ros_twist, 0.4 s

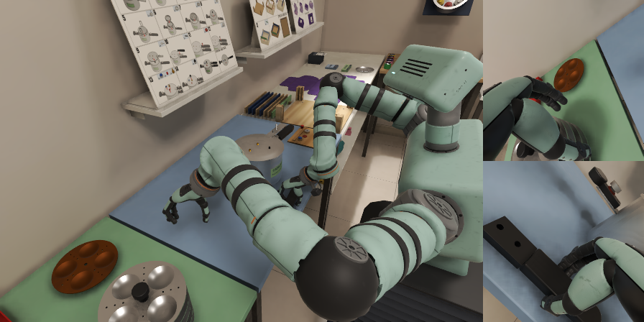R 435 15 13, 0 0 -100, 100 6 0, 36, tips 13 14 105, 18 63 105, 3 62 105. L 542 385 217, 0 1 -100, -91 -41 0, 59, tips 12 -4 104, 18 -75 105, 3 -76 105. Base. Camera 180 709 685, 45 -70 -56, -86 -51 -5

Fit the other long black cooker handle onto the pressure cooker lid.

right_twist: {linear: {x: 0.000, y: 0.000, z: 0.000}, angular: {x: 0.00, y: 0.00, z: 0.00}}
right_gripper: {position: 0.018}
right_thumb: {thumb_x: 0.000, thumb_y: 0.004, thumb_z: -0.001}
right_index: {index_x: 0.000, index_y: -0.011, index_z: -0.001}
right_middle: {middle_x: 0.000, middle_y: 0.000, middle_z: -0.001}
left_twist: {linear: {x: 0.000, y: 0.000, z: 0.000}, angular: {x: 0.00, y: 0.00, z: 0.00}}
left_gripper: {position: 0.059}
left_thumb: {thumb_x: 0.000, thumb_y: 0.000, thumb_z: 0.000}
left_index: {index_x: 0.000, index_y: 0.000, index_z: 0.000}
left_middle: {middle_x: 0.000, middle_y: 0.000, middle_z: 0.000}
cmd_vel: {linear: {x: 0.000, y: 0.000}, angular: {z: 0.000}}
